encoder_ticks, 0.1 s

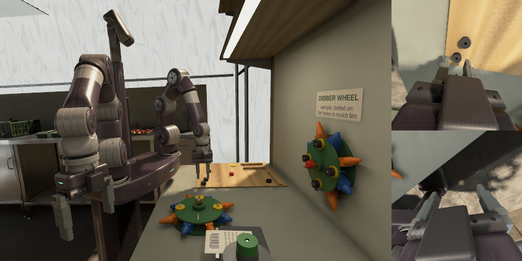R joints 52 -19 41 108 0 49 -52, 229 -402 147, 1 0 -100, 0 -100 0, 94. L joints -11 -2 30 133 0 19 124, 276 146 52, 0 0 -100, 92 39 0, 36. Torso joints 613. Base. Camera 634 -662 403, -43 89 -15, 90 43 -4
2635,1833,2517,3277,2050,2607,1458,94,1922,2022,2390,3562,2051,2268,3455,36,613,0,0,2048

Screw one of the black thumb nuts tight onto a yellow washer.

2635,1833,2517,3278,2050,2607,1458,94,1924,2049,2416,3551,2049,2225,3454,36,613,0,0,2048
